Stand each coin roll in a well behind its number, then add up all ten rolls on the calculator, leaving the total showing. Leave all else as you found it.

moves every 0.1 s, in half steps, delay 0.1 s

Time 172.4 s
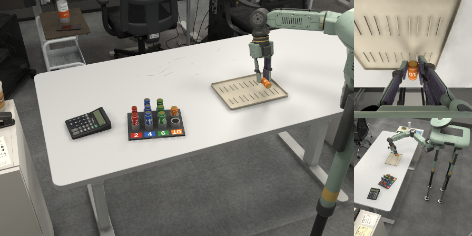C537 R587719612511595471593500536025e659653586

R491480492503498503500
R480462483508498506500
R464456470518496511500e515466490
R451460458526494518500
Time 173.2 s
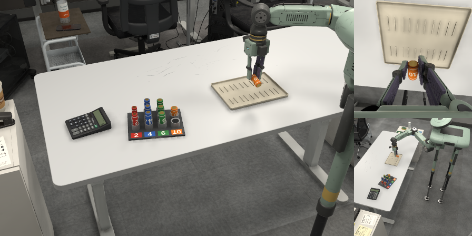C537 R572708600496600496590505543025e663646583

R435486448528492521500e489480499
R436488450529492522500e480484501
R436492450531492521500e471482503
R432492448531492521500e461482507
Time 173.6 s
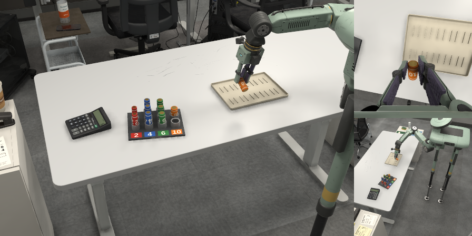C537 R558705589481596518587508549025e660641583

R433494449528492521500e451486508
R436496450528492521500
R433498449531492521500
R433498452531492521500
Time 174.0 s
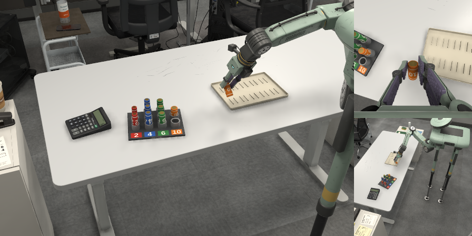C537 R544704577465586538582509556025e649638584

R433500452530492519500
R431502451531492521500
R431504451531492521500
R431506454530492519500
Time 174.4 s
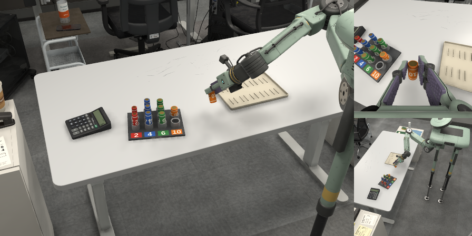C537 R529704567450568553577507563025e629638586

R431508456531492521500
R430510458531492521500
R429514460530492519500
R432518466526494518500e405528466
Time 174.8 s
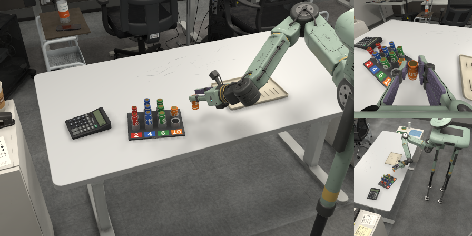C537 R514706557437546563572503569025e606644582

R441520474518496511500
R452520483510498505500
R469516495
R483512499
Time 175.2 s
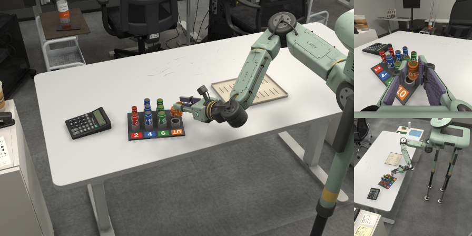C537 R500710551432531566570500572025e589650576

R493504501
hold
R500500500
hold
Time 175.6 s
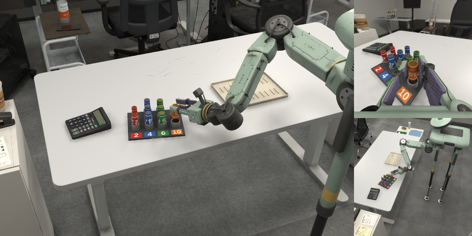C537 R498712551432531566570500572025e587651575

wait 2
R500512500
R500522500
R500522500
R500516500502500499500
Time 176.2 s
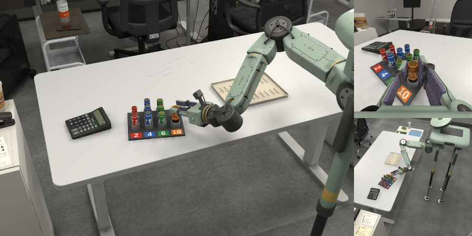C537 R498714551432531566570500572025e586653575

R500512500
R500514500
R500516500
R500518500
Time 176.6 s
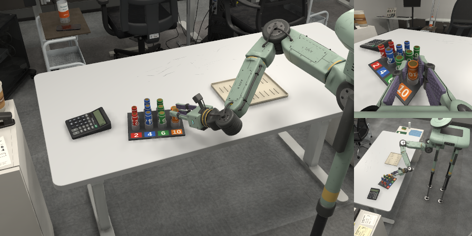C537 R498717551432531566570499572025e585655575

R500516500
R500514500
hold
hold
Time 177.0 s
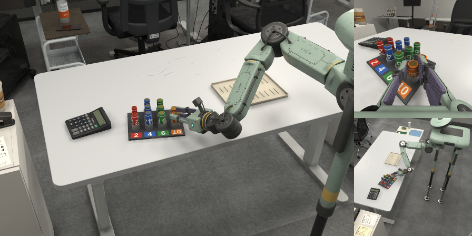C537 R498721551432531566570499572025e585658574

hold
R500500500500500500514
R500500500501500502508
hold
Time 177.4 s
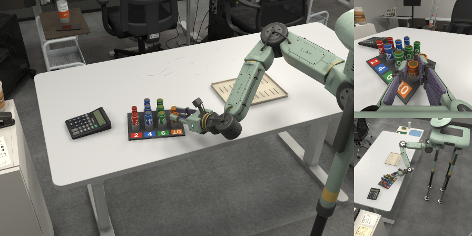C537 R498721551432531566570499572027e585658574

hold
R506492495
R515474487
R510454481495500497500e506466500
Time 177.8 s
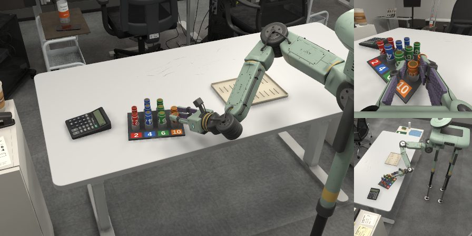C537 R499720550432530567570499572033e585658574

R495434478491502492500
R472432477485506486500
R448450476477510480500
R431468478472512477500
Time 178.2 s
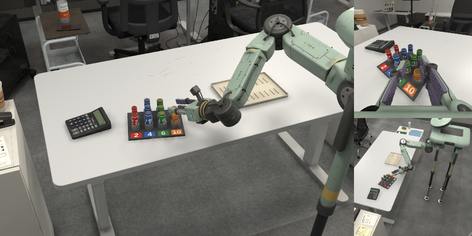C537 R496707545437541565572500570033e585650574

R425480477471512478500
R422486477471510478467
R421492478472510477500
R422496480473510478500
